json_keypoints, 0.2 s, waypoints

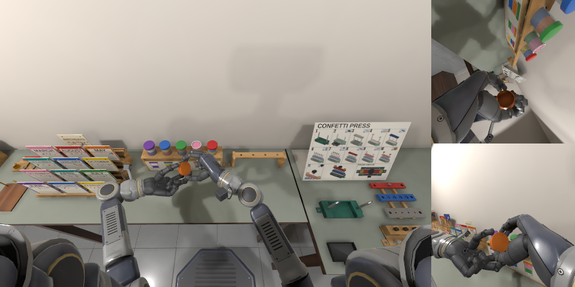R 401 101 1070, 11 85 -52, 86 18 48, 43, tips 15 17 124, 24 75 125, 6 74 125, -10 40 59, -21 40 53. L 401 120 1061, 32 -81 50, -9 50 86, 49, tips 16 -14 125, 24 -75 126, 6 -81 126, -10 -43 56, -22 -42 51. Base. Head 0 52. Camera 107 1 1588, 61 0 -79, 0 -100 0
{"right": {"points": [387.8, -0.6, 1132.2, 374.4, 95.7, 1055.2, 428.4, 106.7, 1085.1], "thumb": [14.7, 17.2, 124.4], "index": [23.5, 75.2, 125.5], "middle": [6.1, 74.4, 125.1], "ring": [-9.6, 40.1, 58.7], "little": [-21.3, 40.2, 53.1]}, "left": {"points": [362.3, 216.5, 1001.1, 397.6, 137.0, 1090.5, 404.0, 102.8, 1031.3], "thumb": [15.7, -14.3, 124.6], "index": [23.5, -74.8, 125.6], "middle": [5.6, -81.0, 126.3], "ring": [-10.1, -43.0, 55.9], "little": [-21.9, -41.9, 51.1]}, "base": [0.0, 0.0, 0.000], "head": [0.001, 0.908]}

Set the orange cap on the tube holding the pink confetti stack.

{"right": {"points": [387.7, -0.8, 1132.3, 380.8, 96.8, 1058.8, 422.1, 105.2, 1081.7], "thumb": [16.0, 31.8, 122.3], "index": [22.5, 67.5, 124.4], "middle": [6.1, 68.3, 123.4], "ring": [-9.7, 40.6, 57.5], "little": [-21.3, 41.0, 51.9]}, "left": {"points": [362.1, 216.5, 1001.1, 396.7, 141.2, 1098.0, 404.6, 98.6, 1024.0], "thumb": [15.7, -5.8, 124.6], "index": [23.5, -86.5, 125.6], "middle": [5.6, -87.0, 125.4], "ring": [-10.0, -41.3, 61.2], "little": [-21.3, -40.2, 55.8]}, "base": [0.1, 0.0, 0.000], "head": [0.000, 0.906]}
